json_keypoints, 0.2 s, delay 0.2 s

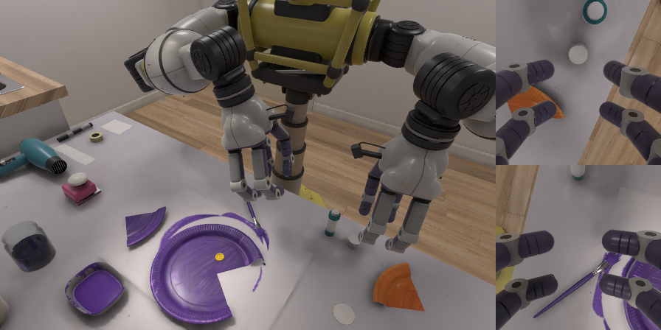R 680 207 115, -7 40 -91, 99 17 0, 52, tips 30 -39 215, 29 39 214, -29 38 214, -29 -39 214. L 649 463 90, 2 -5 -100, -98 -22 -1, 59, tips 29 43 235, 29 -42 235, -29 -42 235, -29 42 235. Camera 1199 421 610, -69 -38 -61, -50 86 2
{"right": {"points": [689.0, 159.0, 224.1, 644.7, 201.2, 114.7, 715.8, 213.6, 114.5], "thumb": [29.5, -38.8, 214.7], "index": [29.5, 39.0, 214.5], "middle": [-29.5, 38.2, 214.0], "ring": [-29.5, -38.9, 214.3]}, "left": {"points": [646.4, 469.1, 209.5, 610.4, 454.1, 89.3, 687.8, 471.2, 90.1], "thumb": [29.3, 42.5, 234.7], "index": [29.5, -42.3, 234.5], "middle": [-29.5, -41.9, 234.8], "ring": [-29.5, 41.9, 234.7]}}

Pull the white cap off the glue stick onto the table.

{"right": {"points": [689.0, 159.9, 223.8, 644.7, 201.9, 114.4, 715.8, 214.3, 114.2], "thumb": [29.5, -39.0, 214.8], "index": [29.5, 38.6, 215.0], "middle": [-29.5, 38.5, 214.1], "ring": [-29.5, -39.0, 214.2]}, "left": {"points": [632.4, 514.9, 237.9, 604.7, 471.9, 122.2, 681.0, 496.6, 122.5], "thumb": [29.3, 42.9, 234.8], "index": [29.5, -43.0, 234.7], "middle": [-29.5, -42.6, 234.9], "ring": [-29.5, 42.3, 235.2]}}
